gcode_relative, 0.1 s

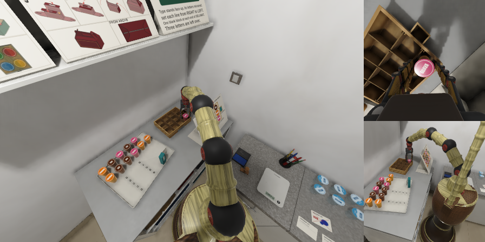R 806 -123 902, -1 0 -100, -30 -96 1, 65. Base. Camera 56 165 1752, 62 -21 -76, -32 -95 0

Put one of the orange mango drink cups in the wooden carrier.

G91 G1 X-0.5 Y0.5 Z7.9
